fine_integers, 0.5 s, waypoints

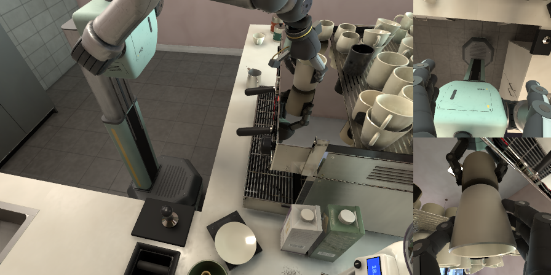R 739 -203 444, 35 32 -88, -66 75 1, 63, tips 0 -42 145, 23 34 146, 0 39 147, -23 34 146. L 334 -47 635, 0 0 -100, 0 -100 0, 126, tips 0 76 145, 23 -74 147, 0 -74 147, -23 -74 147. Camera 614 -862 844, -19 65 -74, 97 23 -5
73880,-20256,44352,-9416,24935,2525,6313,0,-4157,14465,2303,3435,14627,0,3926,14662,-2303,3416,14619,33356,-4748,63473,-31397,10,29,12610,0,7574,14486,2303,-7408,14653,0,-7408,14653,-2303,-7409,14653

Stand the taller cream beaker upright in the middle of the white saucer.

72981,-21143,47447,-9413,24906,2518,4813,0,-1793,13961,2303,2098,14450,0,1996,14364,-2303,2080,14432,33276,-4798,63496,-31403,11,10,12610,0,7574,14486,2303,-7408,14653,0,-7408,14653,-2303,-7408,14653
